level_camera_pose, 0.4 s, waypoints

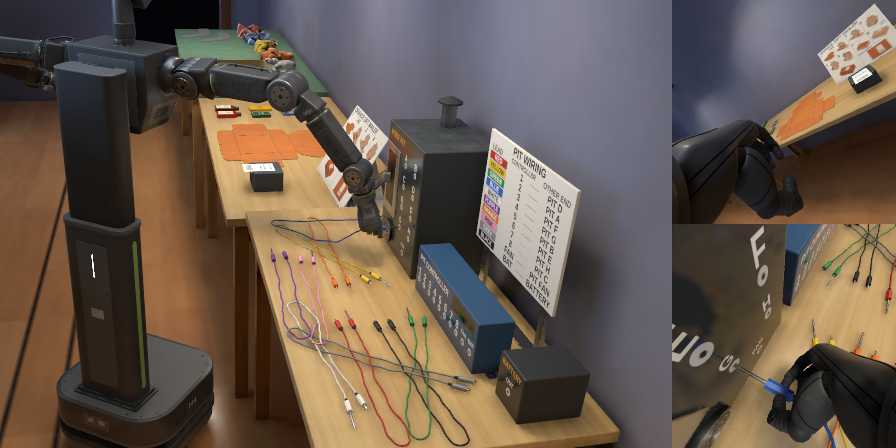R 172 897 1912, 23 76 61, 20 58 -79, 3, tips 15 27 90, 16 47 92, 5 38 52, -8 36 47, -19 35 42. L -866 746 2509, 25 94 24, -69 35 -64, 13, tips 14 -21 91, 14 -58 91, 5 -37 62, -9 -34 56, -18 -33 50. Base. Camera 994, 2 42 91, 100 -5 0
R543724728523576561520558421003t500500500i500500500m500500500r500500500l500500500 L284687877525594524431535436013t500500500i500500500m500500500r500500500l500500500 B500500500

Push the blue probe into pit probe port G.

R546724729531573561521558421000t501508497i502493496r500500501 Lr500500499l500501499
